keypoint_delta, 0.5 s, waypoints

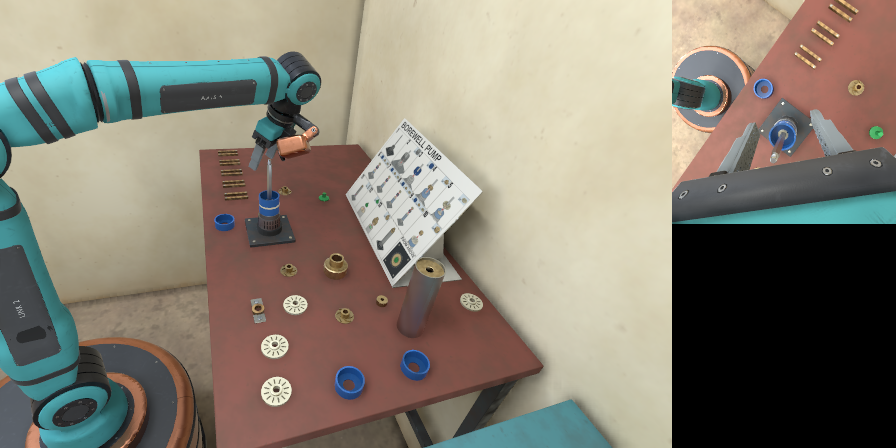R -138 418 832, -35 93 15, 39 0 92, 66. Camera 624, 6 58 81, 99 -11 0

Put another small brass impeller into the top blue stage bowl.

R497545637503496525483496479
